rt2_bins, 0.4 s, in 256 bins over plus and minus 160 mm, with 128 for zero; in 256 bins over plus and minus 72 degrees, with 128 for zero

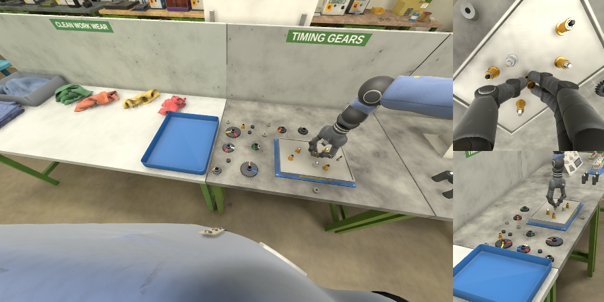R 708 -254 69, 2 5 -100, 56 82 5, 3, tips 0 -13 176, 15 8 178, -15 15 178. Base. Camera 125 19 706, 55 21 -81, 35 -93 -1

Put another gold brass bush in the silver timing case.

0 127 128 117 128 128 128 255 128 126 129 128 131 129 128 128 128 128 128 128
